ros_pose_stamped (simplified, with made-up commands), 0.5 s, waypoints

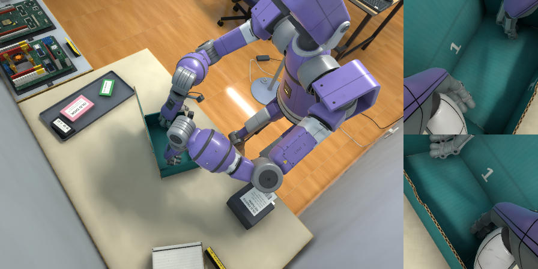R 463 -88 39, -32 -19 -93, 87 32 -37, 90, tips 14 -6 124, 21 98 126, 4 98 125, -13 100 122. L 494 102 62, -49 26 -83, -74 38 56, 60, tips 16 -3 124, 21 -77 125, 4 -79 125, -13 -76 122. Base. Camera 667 467 960, -26 -42 -87, -93 35 10
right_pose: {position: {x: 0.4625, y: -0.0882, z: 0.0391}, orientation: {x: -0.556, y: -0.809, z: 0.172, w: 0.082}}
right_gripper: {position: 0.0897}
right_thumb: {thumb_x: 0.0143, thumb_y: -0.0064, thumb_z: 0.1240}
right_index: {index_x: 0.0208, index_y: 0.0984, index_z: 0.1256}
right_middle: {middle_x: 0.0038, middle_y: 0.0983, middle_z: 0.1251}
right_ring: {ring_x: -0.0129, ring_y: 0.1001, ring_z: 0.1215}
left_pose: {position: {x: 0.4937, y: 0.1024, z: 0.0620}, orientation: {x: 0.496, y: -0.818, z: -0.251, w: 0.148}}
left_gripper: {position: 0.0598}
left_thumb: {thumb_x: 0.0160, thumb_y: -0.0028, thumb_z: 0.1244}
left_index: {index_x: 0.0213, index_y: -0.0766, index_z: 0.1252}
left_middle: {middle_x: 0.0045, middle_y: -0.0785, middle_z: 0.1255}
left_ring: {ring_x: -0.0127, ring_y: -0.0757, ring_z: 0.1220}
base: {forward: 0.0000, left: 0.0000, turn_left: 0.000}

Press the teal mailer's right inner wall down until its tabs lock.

right_pose: {position: {x: 0.4674, y: -0.0922, z: 0.0411}, orientation: {x: -0.573, y: -0.800, z: 0.167, w: 0.063}}
right_gripper: {position: 0.0754}
right_thumb: {thumb_x: 0.0146, thumb_y: -0.0022, thumb_z: 0.1249}
right_index: {index_x: 0.0209, index_y: 0.0981, index_z: 0.1253}
right_middle: {middle_x: 0.0039, middle_y: 0.0976, middle_z: 0.1257}
right_ring: {ring_x: -0.0167, ring_y: 0.0931, ring_z: 0.1225}
left_pose: {position: {x: 0.4900, y: 0.1038, z: 0.0480}, orientation: {x: 0.490, y: -0.832, z: -0.221, w: 0.138}}
left_gripper: {position: 0.0480}
left_thumb: {thumb_x: 0.0154, thumb_y: -0.0192, thumb_z: 0.1243}
left_index: {index_x: 0.0213, index_y: -0.0764, index_z: 0.1252}
left_middle: {middle_x: 0.0044, middle_y: -0.0789, middle_z: 0.1255}
left_ring: {ring_x: -0.0129, ring_y: -0.0747, ring_z: 0.1215}
base: {forward: 0.0003, left: 0.0000, turn_left: 0.000}
